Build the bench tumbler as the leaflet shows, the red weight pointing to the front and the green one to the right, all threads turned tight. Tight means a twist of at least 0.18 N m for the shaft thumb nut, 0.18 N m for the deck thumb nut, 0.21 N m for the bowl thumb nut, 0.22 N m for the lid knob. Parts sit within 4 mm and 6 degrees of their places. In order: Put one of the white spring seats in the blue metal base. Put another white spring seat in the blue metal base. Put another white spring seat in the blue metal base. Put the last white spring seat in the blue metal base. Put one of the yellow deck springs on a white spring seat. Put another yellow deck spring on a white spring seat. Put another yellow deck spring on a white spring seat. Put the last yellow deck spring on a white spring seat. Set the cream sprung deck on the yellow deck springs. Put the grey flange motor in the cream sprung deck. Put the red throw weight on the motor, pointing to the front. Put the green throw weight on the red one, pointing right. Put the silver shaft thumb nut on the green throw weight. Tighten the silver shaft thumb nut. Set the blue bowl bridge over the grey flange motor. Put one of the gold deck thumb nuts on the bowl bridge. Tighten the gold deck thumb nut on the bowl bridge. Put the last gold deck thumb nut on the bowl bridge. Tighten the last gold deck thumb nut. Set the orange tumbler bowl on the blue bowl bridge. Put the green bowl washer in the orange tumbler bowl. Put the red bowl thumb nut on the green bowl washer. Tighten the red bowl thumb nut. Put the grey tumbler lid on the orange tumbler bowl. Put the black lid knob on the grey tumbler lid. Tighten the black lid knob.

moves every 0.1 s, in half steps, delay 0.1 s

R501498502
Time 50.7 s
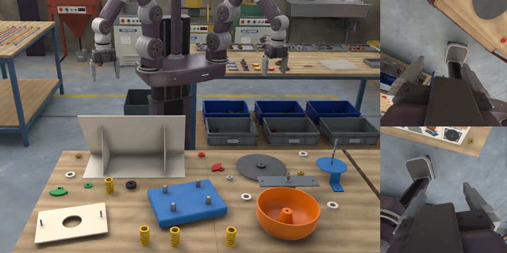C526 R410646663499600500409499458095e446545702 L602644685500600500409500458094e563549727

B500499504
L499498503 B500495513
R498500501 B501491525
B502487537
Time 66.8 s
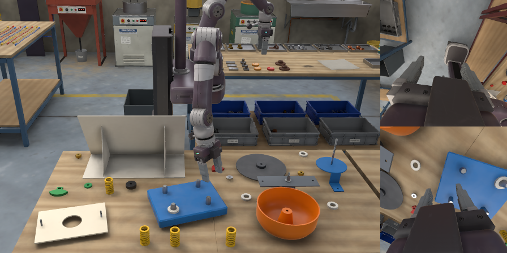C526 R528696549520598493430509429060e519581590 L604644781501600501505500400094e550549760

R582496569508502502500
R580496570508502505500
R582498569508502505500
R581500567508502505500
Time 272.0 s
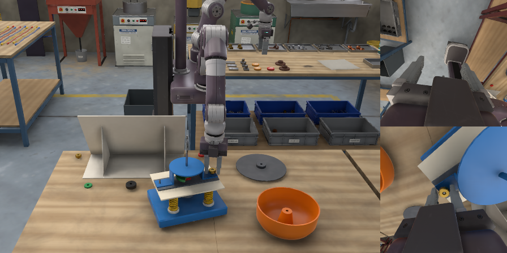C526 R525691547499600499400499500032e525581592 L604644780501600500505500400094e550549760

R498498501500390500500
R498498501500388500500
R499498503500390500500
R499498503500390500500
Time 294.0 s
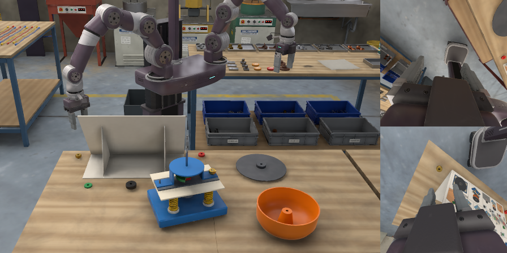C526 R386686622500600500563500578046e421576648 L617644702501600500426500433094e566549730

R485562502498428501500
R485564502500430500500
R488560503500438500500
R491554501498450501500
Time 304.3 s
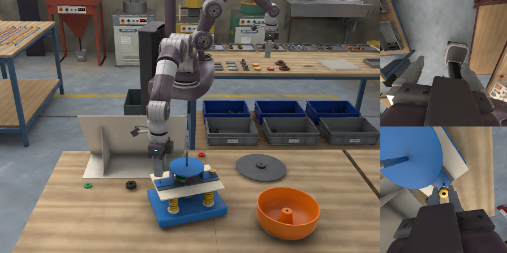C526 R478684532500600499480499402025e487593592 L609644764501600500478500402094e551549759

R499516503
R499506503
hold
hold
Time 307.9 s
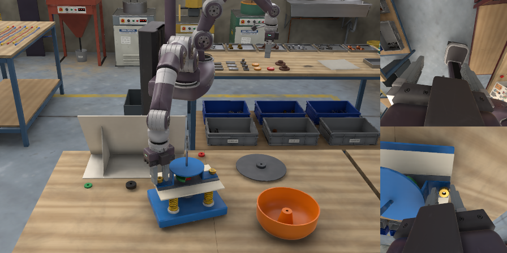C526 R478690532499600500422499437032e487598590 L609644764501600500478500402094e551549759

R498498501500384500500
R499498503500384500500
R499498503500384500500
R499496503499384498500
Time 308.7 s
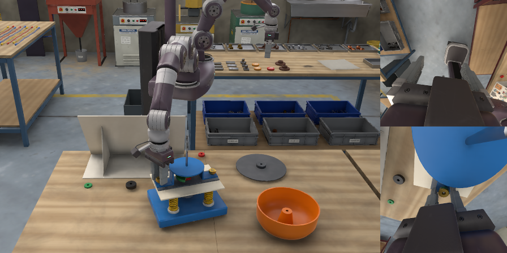C526 R478690531499600499578501438032e487598590 L609644764501600500478500402094e551549759

R499498503500460500500
R499498503500490500500
hold
hold
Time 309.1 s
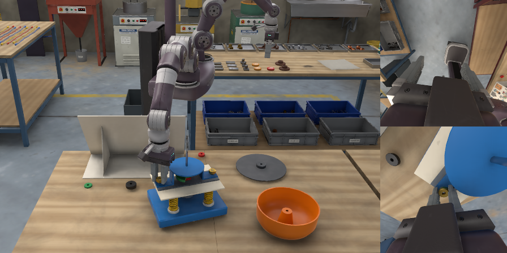C526 R478690531499600500593501464025e488598590 L609644764501600500478500402094e551549759

hold
R499498503500550500500
R499498503500600500500
R499498503500616500500
R499498503500616500500
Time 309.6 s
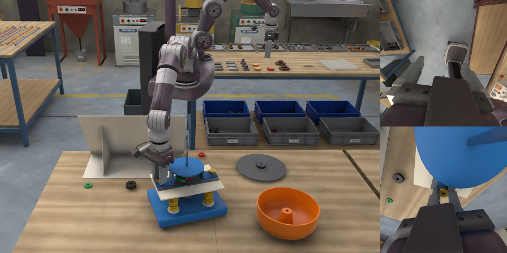C526 R478690531499600500565501424025e487598590 L609644764501600500478500402094e551549759

R499498503500618500500
R499498503500616500500
R499498503500616500500
R499498503500616500500
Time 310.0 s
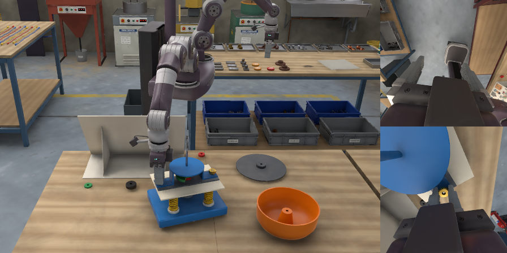C526 R478690531499600500481500402025e487598590 L609644764501600500478500402094e551549759

R499498503500616500500
R499498503500618500500
R501498502500616500500
R501498502500616500500
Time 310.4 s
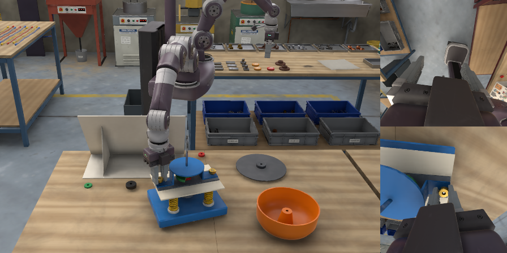C526 R478691532500600500411499454025e487598590 L609644764501600500478500402094e551549759

R499498503500616500500
R499498503500616500500
R499498503500616500500
R499498503500610500510
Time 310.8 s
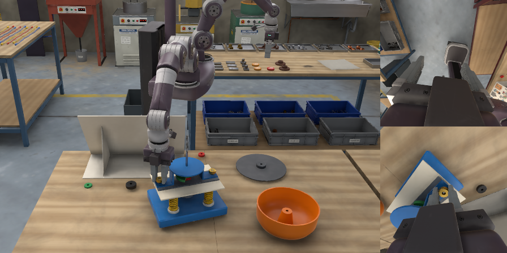C526 R478691531500600499408500540025e487598590 L609644764501600500478500402094e551549759

R499498503500566500507
R499498503500522500500
hold
hold
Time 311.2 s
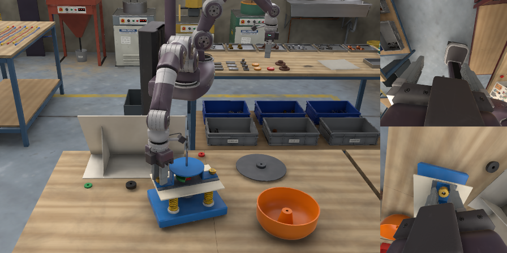C526 R478691532499600499432500573032e487598590 L609644764501600500478500402094e551549759

hold
R501498502500450500500
R501498502500400500500
R499498503500386500500
R498496501500384500500
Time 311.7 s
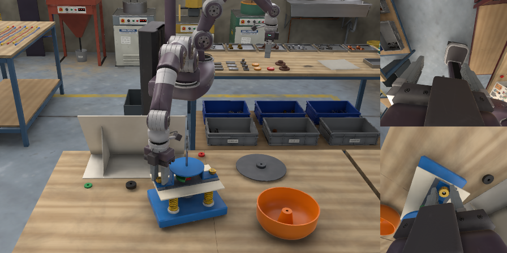C526 R478691531500600500410500543032e487598590 L609644764501600500478500402094e551549759

R498496501500382500500
R499498503500384500500
R499498503500386500500
R499498503500384500500
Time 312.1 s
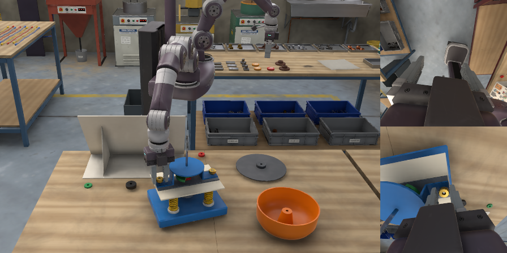C526 R478691531499600500410499457032e487598590 L609644764501600500478500402094e551549759

R499498503500382500500
R499498503500382500500
R498498501499384498500
R498496501499384498500
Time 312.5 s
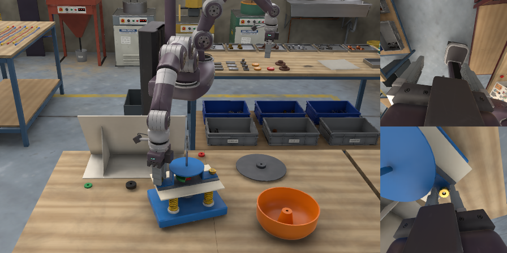C526 R478691532499600500478500402032e487598590 L609644764501600500478500402094e551549759

R499496503498384501500
R501498502498384501500
R501498502500384500500
R499498503500392500469
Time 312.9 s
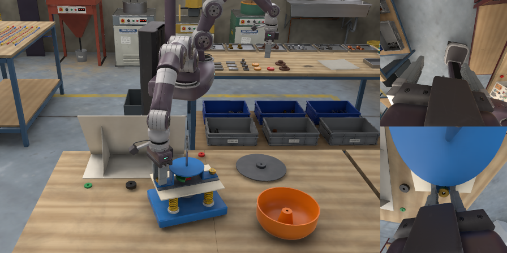C526 R478691531499600499562500422032e488598590 L609644764501600500478500402094e551549759

R499498503500434500500
R499498503500478500500
hold
hold
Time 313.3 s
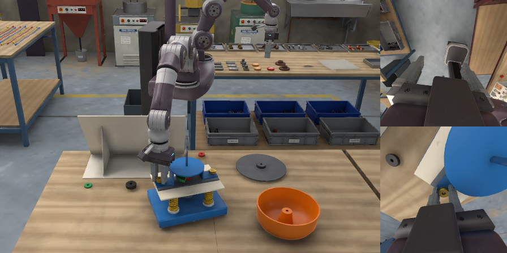C526 R478691531499600499593501463026e488598590 L609644764501600500478500402094e551549759

hold
R499498503500550500500
R499498503500600500500
R499498503500614500500
R499498503500616500500
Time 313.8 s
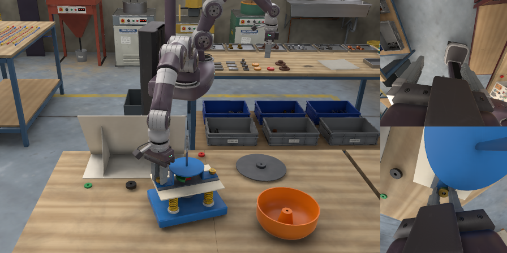C526 R478691531499600500573501432026e488598590 L609644764501600500478500402094e551549759

R499498503500616500500
R499498503500616500500
R499498503500616500500
R499498503500616500500
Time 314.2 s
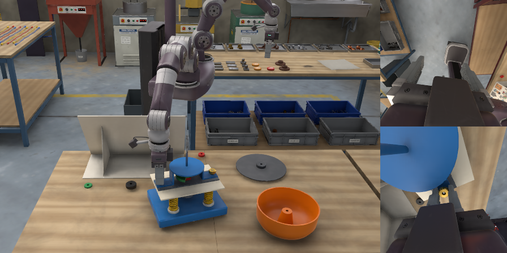C526 R478691531499600500492500400026e487598590 L609644764501600500478500402094e551549759

R499498503500616500500
R499498503500616500500
R499498503500616500500
R499498503500616500500
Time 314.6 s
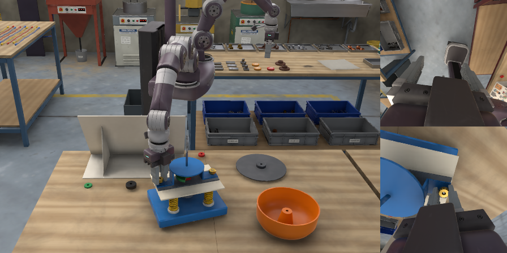C526 R478691531499600500417499444026e487598590 L609644764501600500478500402094e551549759

R499498503500616500500
R499498503500616500500
R499498503500616500500
R499498503500610500510
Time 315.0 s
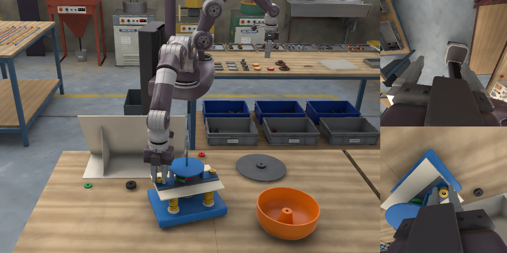C526 R478691531500600499404500529026e487598590 L609644764501600500478500402094e551549759

R499498503500566500507
R499498503500522500500
hold
hold
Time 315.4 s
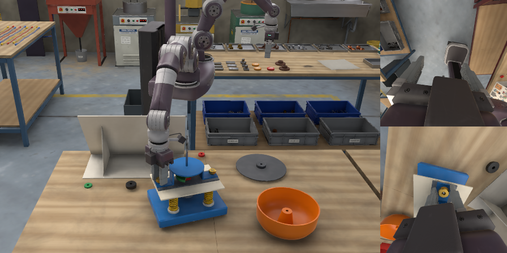C526 R478691531499600499432500574033e487598590 L609644764501600500478500402094e551549759

hold
R501498502500450500500
R499498503500400500500
R499496503500384500500
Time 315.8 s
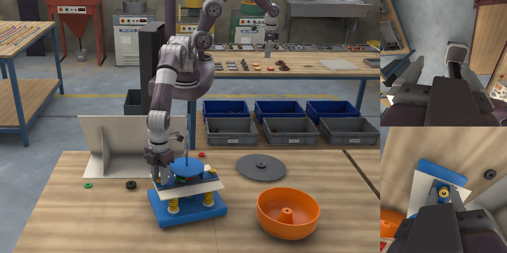C526 R478691531499600500415500553033e487598590 L609644764501600500478500402094e551549759

R499496503500384500500
R499498503500384500500
R499498503500384500500
R498498501500384500500
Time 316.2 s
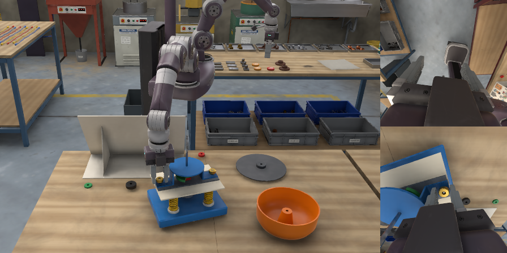C526 R478691532499600500406499467033e487598590 L609644764501600500478500402094e551549759

R500498500500384500500
R499498503500384500500
R499496503499384498500
R499496503499384498500
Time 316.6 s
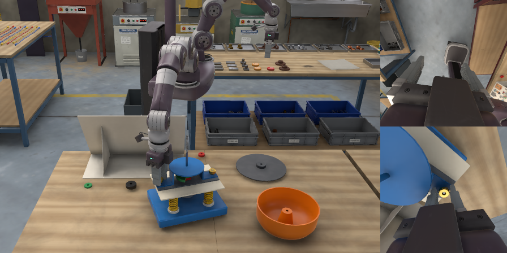C526 R478691532499600500467500406033e487598590 L609644764501600500478500402094e551549759

R499498503500384500500
R499498503500384500500
R500498500500384500500
R498498501498384501500
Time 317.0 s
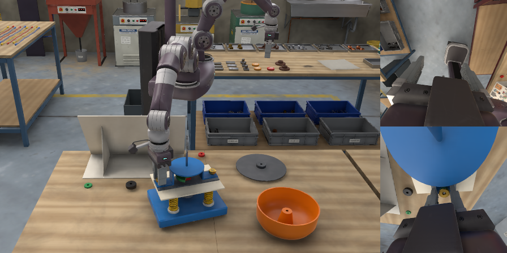C526 R478691532499600500553501415033e487598590 L609644764501600500478500402094e551549759

R499498503499392498468
R499498503500434500500
R499498503500478500500
hold
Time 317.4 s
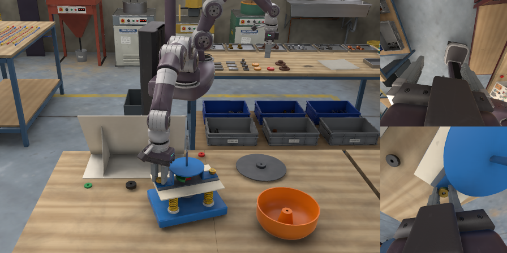C526 R478691531499600500593501463025e488598590 L609644764501600500478500402094e551549759

hold
hold
R499498503500550500500
R499498503500600500500
R499498503500616500500
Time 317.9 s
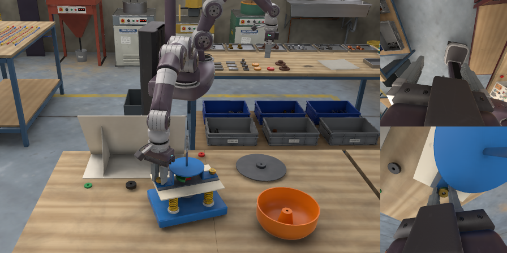C526 R478691531499600500580501440025e487598590 L609644764501600500478500402094e551549759

R499498503500616500500
R499498503500616500500
R499498503500616500500
R499498503500616500500
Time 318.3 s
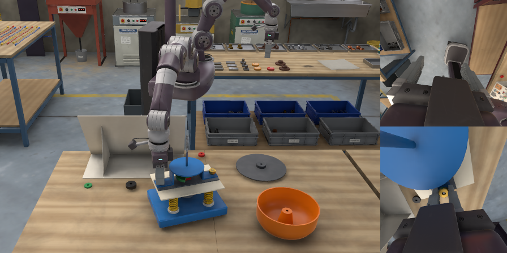C526 R478691531499600500503500400025e487598590 L609644764501600500478500402094e551549759

R499498503500616500500
R499498503500616500500
R499498503500616500500
R499498503501616502500
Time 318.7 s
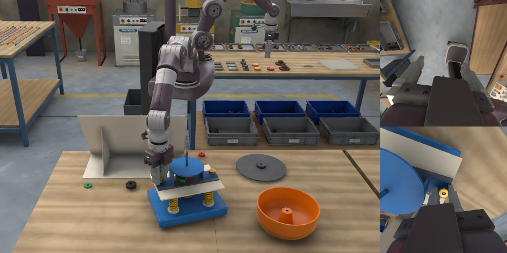C526 R478691531500600500424499435025e487598590 L609644764501600500478500402094e551549759

R499498503501616502500
R499498503500616500500
R499498503500616500500
R499498503500616500500
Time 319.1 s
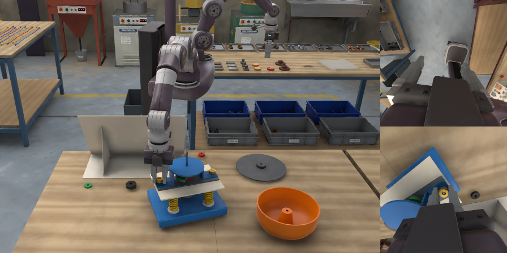C526 R478691531499600500402499518025e487598590 L609644764501600500478500402094e551549759

R499498503500610500510
R499498503500566500507
R499498503498522501500
hold
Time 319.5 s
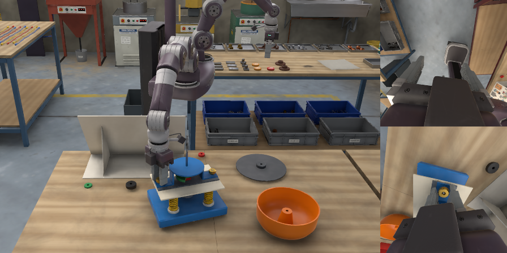C526 R478691531500600500432500573032e487598590 L609644764501600500478500402094e551549759

hold
hold
R499498503500450500500
R499498503500400500500
R501496502500384500500
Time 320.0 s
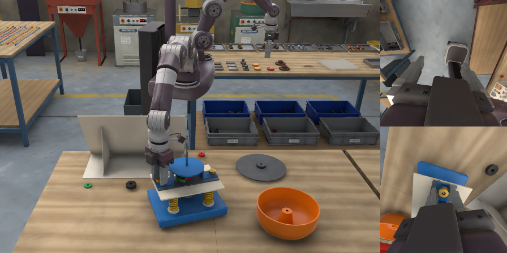C526 R478691532499600499421500562032e487598590 L609644764501600500478500402094e551549759

R501496502500384500500
R499498503500384500500
R499498503500384500500
R498498501500384500500
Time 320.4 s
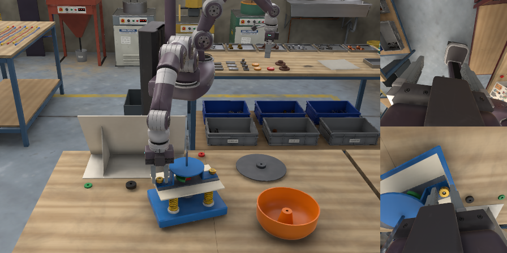C526 R478691532499600499402499478032e487598590 L609644764501600500478500402094e551549759

R498498501500384500500
R499498503500384500500
R499498503500384500500
R499498503500384500500
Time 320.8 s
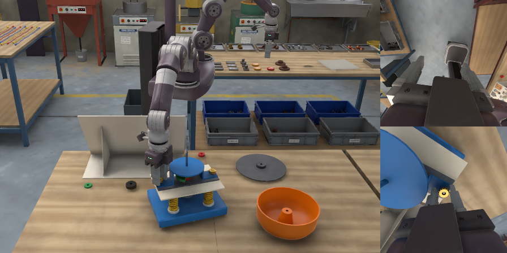C526 R478691531500600500457500410032e487598590 L609644764501600500478500402094e551549759

R499498503500384500500
R498496501498384501500
R498496501498382501500
R499498503500384500500
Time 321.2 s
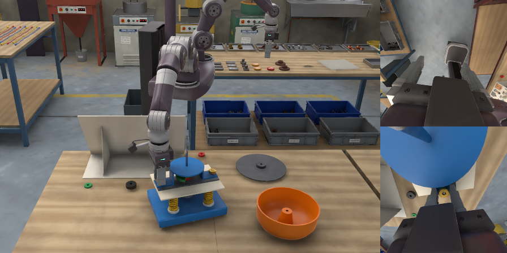C526 R478691531499600500543500410032e487598590 L609644764501600500478500402094e551549759

R499498503502394499468
R499498503500434500500
R499498503499478498500
hold
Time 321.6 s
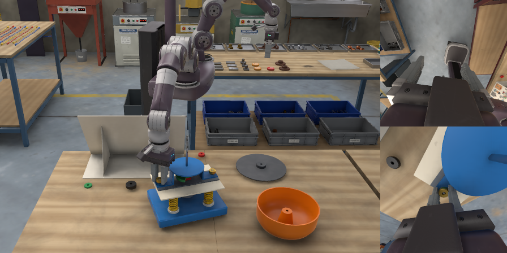C526 R478691532499600500592501462025e488598590 L609644764501600500478500402094e551549759

R499498503500500500500
hold
hold
R499498503500550500500
R499498503500600500500
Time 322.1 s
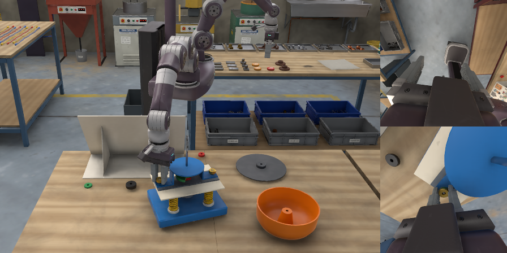C526 R478691532499600500591501458025e487598590 L609644764501600500478500402094e551549759

R499498503500616500500
R499498503500616500500
R499498503500616500500
R499498503500616500500
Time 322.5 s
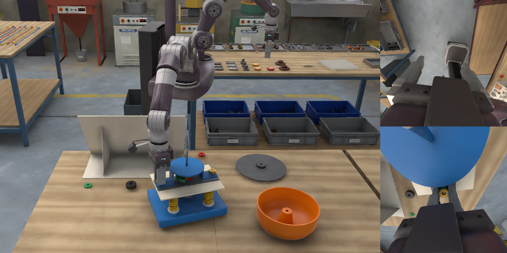C526 R478691531499600500526500403025e487598590 L609644764501600500478500402094e551549759

R499498503501616502500
R499498503501616502500
R499498503500616500500
R499498503500616500500
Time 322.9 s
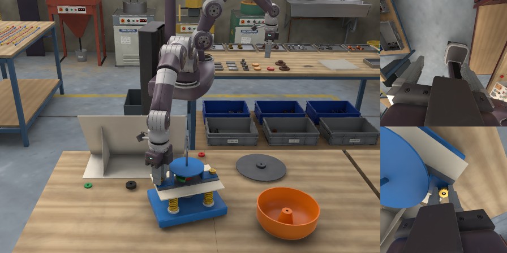C526 R478691531499600500441499420025e487598590 L609644764501600500478500402094e551549759

R499498503500618500500
R499498503500616500500
R499498503500616500500
R499498503500616500500
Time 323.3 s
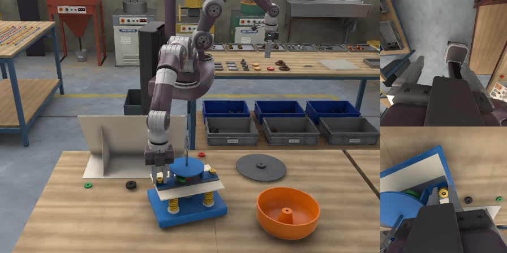C526 R478691531499600500400499496025e487598590 L609644764501600500478500402094e551549759

R499498503500616500500
R499498503500610500510
R499498503500568500507
hold
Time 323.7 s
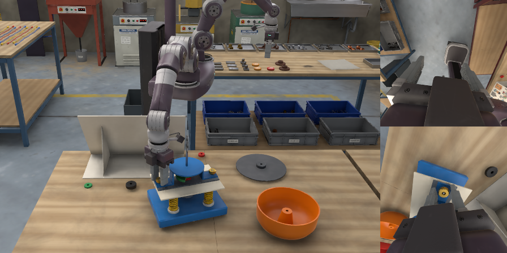C526 R478691531500600500429500571035e487598590 L609644764501600500478500402094e551549759

hold
hold
R501498502500500500500
hold
hold
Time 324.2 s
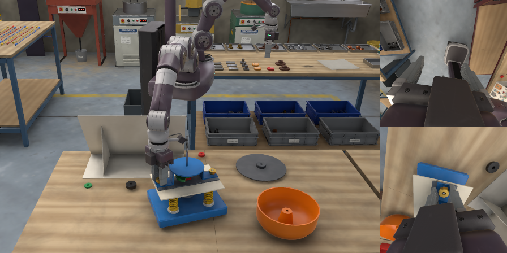C526 R478691531500600500432500573032e487598590 L609644764501600500478500402094e551549759

hold
R499498503500450500500
R499498503500400500500
R499496503500386500500
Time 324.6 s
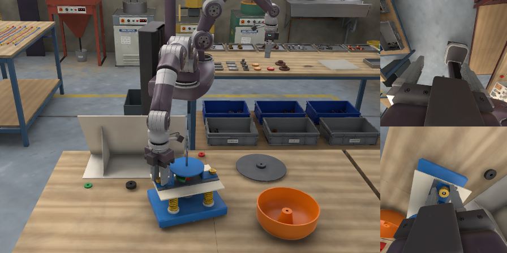C526 R478691531499600500415499553032e487598590 L609644764501600500478500402094e551549759

R499496503500384500500
R499498503499382498500
R499498503499384498500
R498498501500384500500
